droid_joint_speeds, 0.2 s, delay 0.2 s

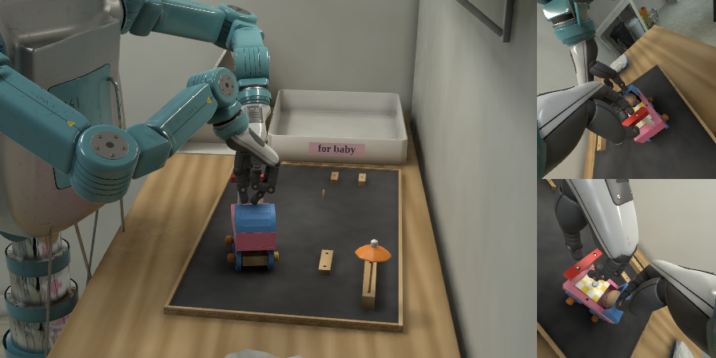R joints 68 5 -75 97 40 -89 54, 431 76 154, -16 -9 -98, 87 46 -18, 0, tips 15 37 125, 16 56 125, 6 44 74. L joints 63 62 -73 127 68 -52 3, 394 160 158, 1 0 -100, -49 87 0, 22, tips 15 -28 124, 24 -65 125, 6 -65 125. Torso joints 330. Base. Camera 1045 -1313 791, -36 86 -37, 92 39 1

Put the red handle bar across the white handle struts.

[0.06, 0.04, 0.07, 0.10, 0.07, -0.08, -0.02, 1.00, 0.000, 0.000, 0.000, 0.000, 0.000, 0.000, 0.000, 0.000, 0.000, 0.11, 0.00, 0.08, 0.07, 0.08, -0.14, 0.11, 0.77, -0.001, -0.008, 0.000, 0.000, 0.000, 0.000, 0.000, 0.000, 0.000, 0.000, 0.000, 0.000, 0.00]
